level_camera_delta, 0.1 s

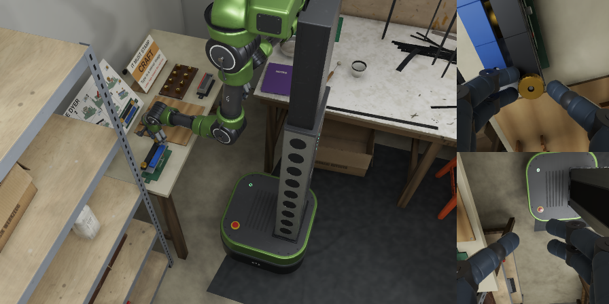R -15 1318 1243, 0 100 0, 95 0 -32, 27, tips 0 -22 146, 12 21 147, -12 22 146. L -379 1496 1157, 0 100 0, -76 0 65, 27, tips 0 23 146, 12 -22 146, -12 -22 146. Base. Camera 2369, -3 81 58, 100 4 0

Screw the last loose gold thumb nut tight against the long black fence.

R500500500500500500501t500501499i500500500m500500500 L500499500500505500490t500494500i500504500m500505500 B500500500
